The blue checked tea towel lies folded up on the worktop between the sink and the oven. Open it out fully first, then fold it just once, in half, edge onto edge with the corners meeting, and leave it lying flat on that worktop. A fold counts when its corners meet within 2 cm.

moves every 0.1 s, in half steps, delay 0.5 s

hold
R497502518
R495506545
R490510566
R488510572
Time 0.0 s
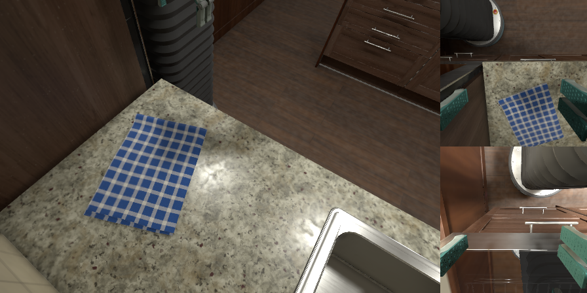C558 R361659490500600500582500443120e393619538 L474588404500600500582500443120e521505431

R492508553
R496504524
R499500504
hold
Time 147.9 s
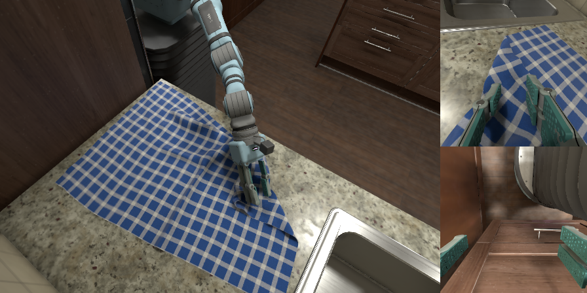C558 R359722505500600500582500443120e386677557 L524650311526565429416480450037e504627410

L501510498502502504500
L501510498502500504500
hold
hold
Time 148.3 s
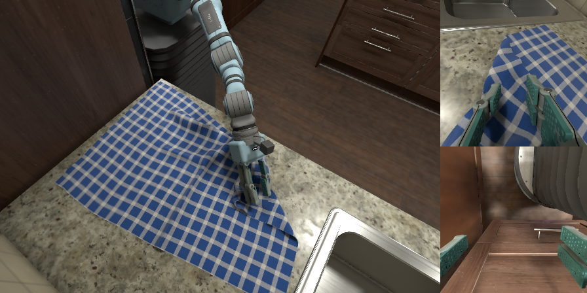C558 R359722505500600500582500443120e386677557 L524650311526565429416479450037e504627410

L501512498502500501493
L500512497500500503500
L500512497498500506490
L500512497497500508500
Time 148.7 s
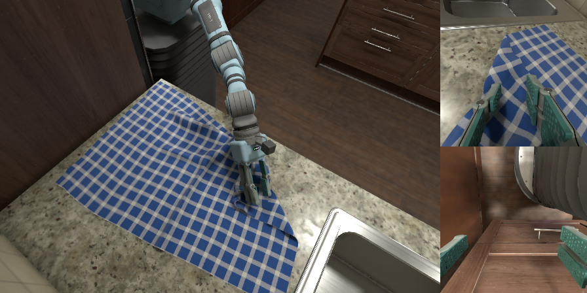C558 R359722505500600500582500443120e386677557 L525650311525565428416477451037e505626410

L501512498499500509492
L501512498498500510500
L504512498496500512492
L504512498494500513500
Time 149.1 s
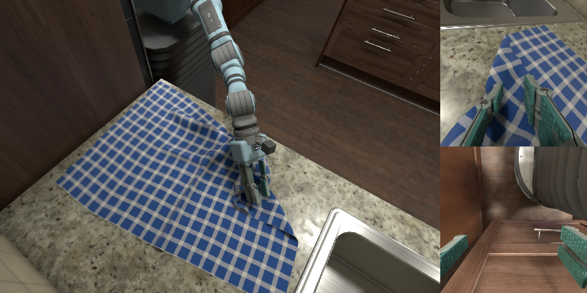C558 R359723505500600500582500443120e386677557 L524650311523564427416475451026e505627410

L504514501494500515494
L506514499493500517494
L504514498494500515500
hold
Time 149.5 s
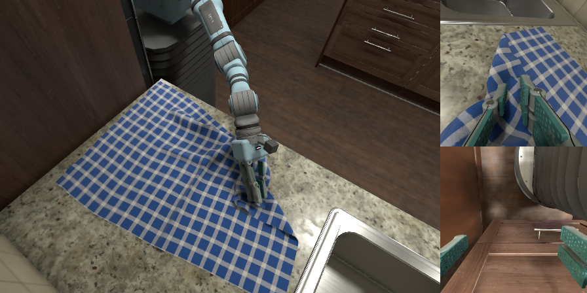C558 R359723505500600500582500443120e386677557 L524651310518563424419467452013e508628412

L502512497500502503500
R501500498
L501512498503500500500
hold
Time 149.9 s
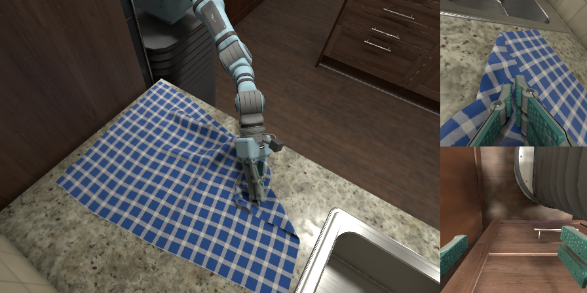C558 R359723505500600500582500443120e386677557 L524651311511559420423454455003e513629415

hold
hold
L506494499507498497500
L512478501509498494500
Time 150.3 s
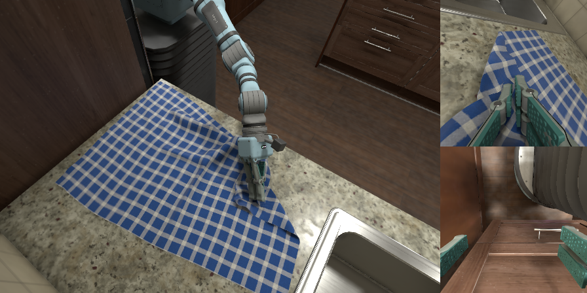C558 R359723505500600500582500443120e386677557 L524651311510559420424452456003e514629415

L523464506509498494495
L531462515508496496500
L541462519
L543470518502498497500
L531482512501500498500
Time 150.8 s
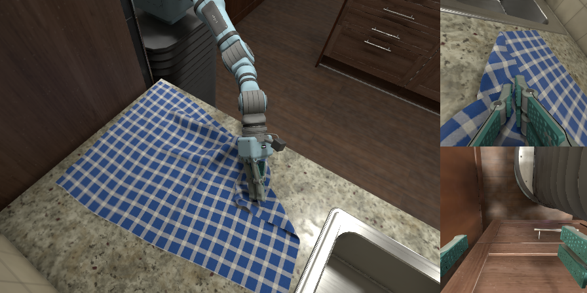C558 R359723505500600500582500443120e386677557 L525650311511561421424454454003e513628414

hold
hold
hold
hold
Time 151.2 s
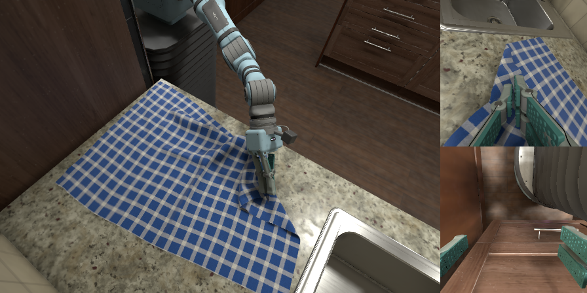C558 R359723505500600500582500443120e386677557 L532642313514564424423459451002e515623414

hold
L509466504506494492500
L520432509513490482500
L526420516514488480500
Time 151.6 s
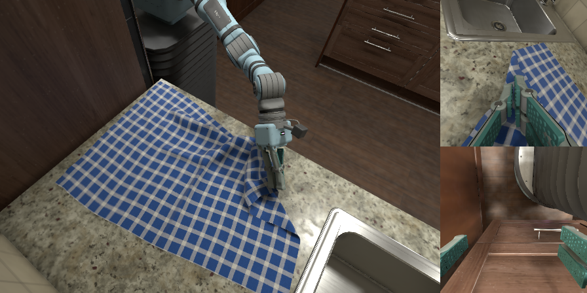C558 R359722505500600500582500443120e386677557 L535641314514564425423459451002e516622414

L532424520508488481500
L551442525505490482500
L570460532504490483500
L580486536504490483500
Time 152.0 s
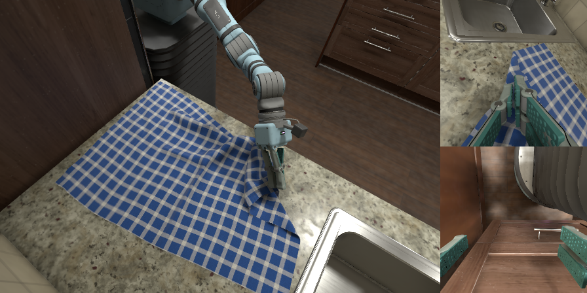C558 R359722505500600500582500443120e386677557 L536636315519565427423463448002e513618411

L582506540508488481500
L577520539513486478500
L570532539516486477500
L561544538517484475500
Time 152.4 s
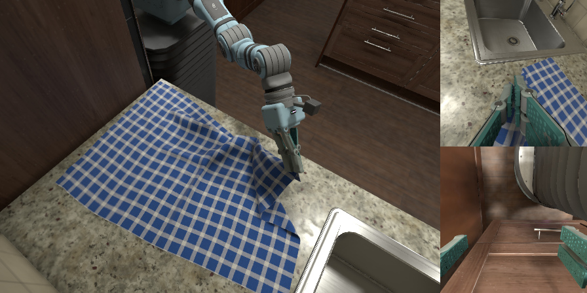C558 R359723505500600500582500443120e386677557 L545622319532567433423477441002e512610410

L555554536517484475500
L546560532515486479500
L541564531514488480500
L532560525511490484500
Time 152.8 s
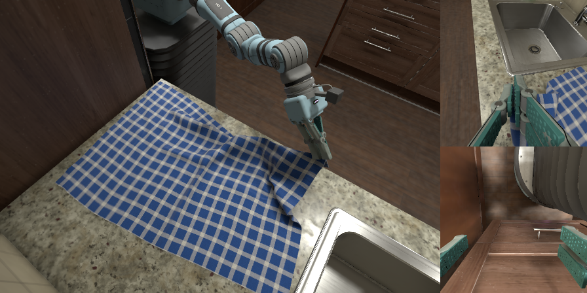C558 R359722505500600500582500443120e386677557 L562624328547565440426492433001e518613414

L521554519509492487500
L512552514506492492500
L510550510505494496500
L505532506504498498500
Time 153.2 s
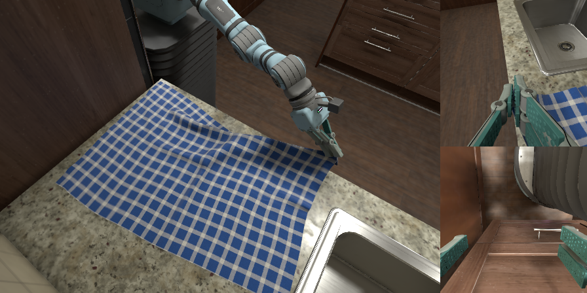C558 R359722505500600500582500443120e386677557 L573636335563562453434512426001e522619418

hold
hold
hold
hold
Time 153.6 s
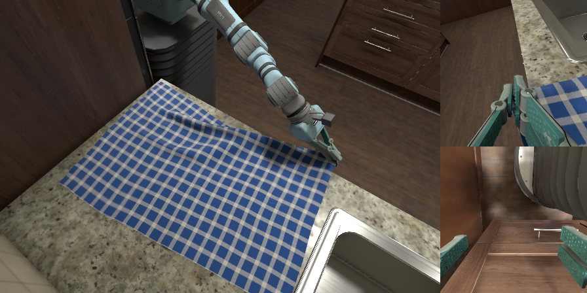C558 R359722505500600500582500443120e386677557 L578648338571558460440521423001e522624418

L505494496496500492500
L511486491490500486500
L512484489488500482500
L512484489488502482500
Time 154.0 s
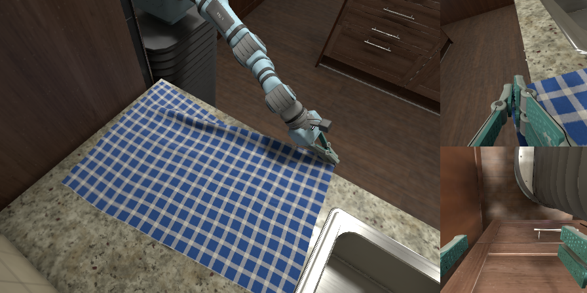C558 R359722505500600500582500443120e386677557 L578650339572558461440523423001e522624419

L511484488488502482500
L512484489488500482500
L512484489488500482500
L511484491490502483500
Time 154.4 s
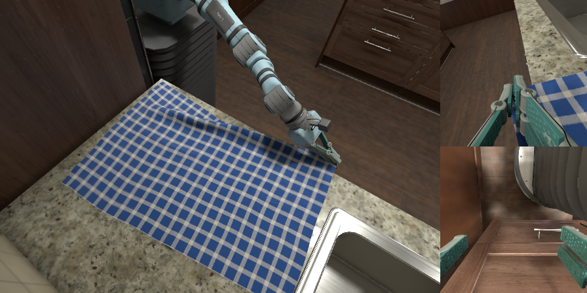C558 R359723505500600500582500443120e386677557 L580649338575552459442523422001e522626419

L507490493492502490500
hold
hold
hold
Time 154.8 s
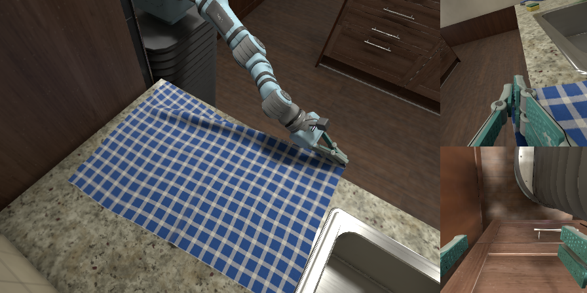C558 R359722505500600500582500443120e386677557 L582645335581538455444524420001e522628419

hold
hold
hold
hold
